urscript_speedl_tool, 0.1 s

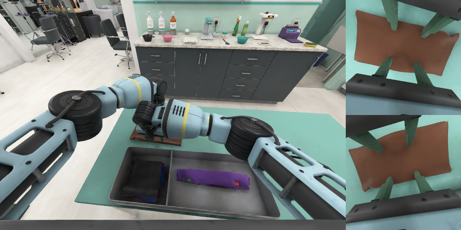R -84 498 333, 4 98 21, 99 -1 -15, 58. L -74 500 418, -2 98 -21, -99 1 15, 58. Base. Head 0 46. Camera 1347, 0 72 70, 100 0 0

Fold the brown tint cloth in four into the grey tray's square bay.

speedl(in_tool([-0.009, 0.004, 0.024, 0.00, 0.00, 0.00]), a=5) # right
rq_move(120) # right
speedl(in_tool([-0.004, -0.004, 0.025, 0.00, 0.00, 0.00]), a=5) # left
rq_move(120) # left
set_base([0.000, 0.000, 0.00])
set_head([0.00, 0.00])
